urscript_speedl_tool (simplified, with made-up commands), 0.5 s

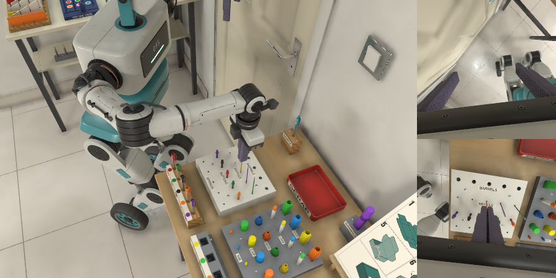R 108 895 640, 0 100 0, 38 0 -93, 1. L 87 703 1181, 0 100 0, -32 0 -95, 128. Base. Camera 988, 0 78 62, 100 0 0

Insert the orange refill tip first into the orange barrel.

right: speedl(in_tool([-0.001, -0.001, -0.114, 0.00, 0.00, 0.00]), a=5)
right: rq_move(254)
left: speedl(in_tool([0.000, 0.000, 0.000, 0.00, 0.00, 0.00]), a=5)
left: rq_move(0)
set_base([0.000, 0.000, 0.000])
